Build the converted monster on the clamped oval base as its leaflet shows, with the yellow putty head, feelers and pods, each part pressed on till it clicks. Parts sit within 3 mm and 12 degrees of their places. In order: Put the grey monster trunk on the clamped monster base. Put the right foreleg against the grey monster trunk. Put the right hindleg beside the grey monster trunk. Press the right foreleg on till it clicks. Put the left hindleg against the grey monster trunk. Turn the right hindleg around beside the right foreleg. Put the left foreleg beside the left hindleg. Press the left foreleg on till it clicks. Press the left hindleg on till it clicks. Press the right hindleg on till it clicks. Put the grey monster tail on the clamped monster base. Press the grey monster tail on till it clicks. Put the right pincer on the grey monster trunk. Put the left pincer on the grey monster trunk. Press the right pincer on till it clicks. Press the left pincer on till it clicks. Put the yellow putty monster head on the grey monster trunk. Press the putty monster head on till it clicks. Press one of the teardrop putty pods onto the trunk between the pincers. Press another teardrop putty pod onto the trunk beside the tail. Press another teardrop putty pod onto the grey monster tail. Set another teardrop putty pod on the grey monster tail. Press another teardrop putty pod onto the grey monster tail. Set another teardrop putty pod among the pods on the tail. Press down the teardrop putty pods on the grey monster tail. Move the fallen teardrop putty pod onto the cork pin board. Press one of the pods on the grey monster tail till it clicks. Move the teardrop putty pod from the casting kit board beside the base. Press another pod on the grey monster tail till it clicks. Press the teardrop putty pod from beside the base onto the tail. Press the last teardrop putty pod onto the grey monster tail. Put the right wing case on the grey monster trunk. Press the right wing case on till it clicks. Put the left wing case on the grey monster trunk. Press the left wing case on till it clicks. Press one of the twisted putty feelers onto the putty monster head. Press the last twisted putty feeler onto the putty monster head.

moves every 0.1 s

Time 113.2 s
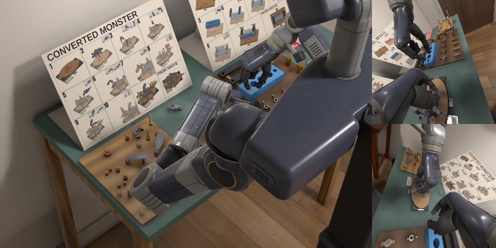C547 R553809577500600500402500479006t515532625i515562626m506544574r490540566l479539560e622794536 L535820553500600499466499406000t515463624i516442625m507455563r490457556l478458551e487783462

R499499498 L499499499
hold
hold
hold
L501500498501500501500
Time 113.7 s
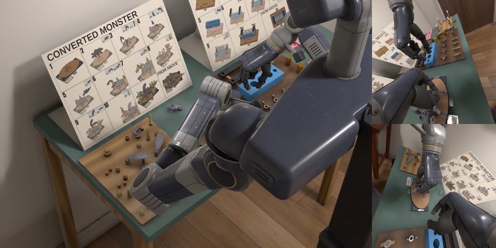C547 R553809577500600500402500479006t515532625i515562626m506544574r490540566l479539560e622794536 L535820553500600499466499406000t515463624i516442625m507455563r490457556l478458551e487783462

L501500498502500501500
L501499498502500501500
L501499498502500501500
L500500498503500501500
